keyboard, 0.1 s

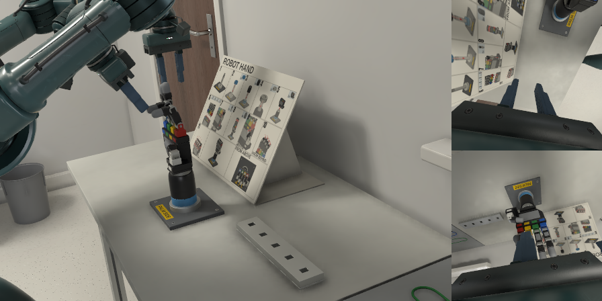R -206 298 1093, 45 86 21, -42 -1 91, 0. L -168 312 1368, 0 100 0, -91 1 -42, 34. Base. Camera 567, -4 36 93, 99 10 0

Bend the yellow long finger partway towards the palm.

R> d7 r13 w9
